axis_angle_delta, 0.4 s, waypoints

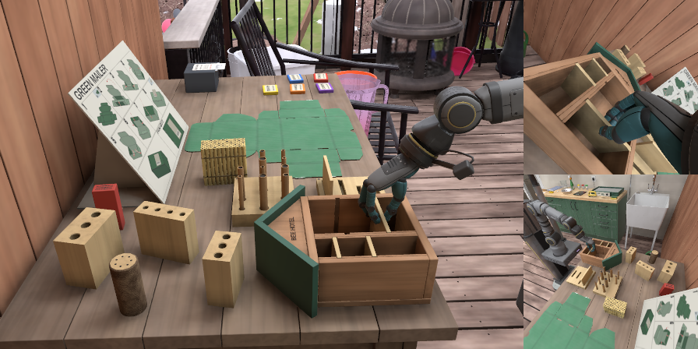R 487 -39 928, -1 -4 -100, 100 6 -1, 4, tips 12 31 104, 18 48 105, 3 48 105. Base. Camera 665 647 1400, 3 -87 -49, -100 -2 -3

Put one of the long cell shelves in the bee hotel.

position: 0.1 0.0 0.0; gripper: 1.2; thumb: 0.0 -0.4 0.0; index: 0.0 0.3 0.0; middle: 0.0 0.4 0.0
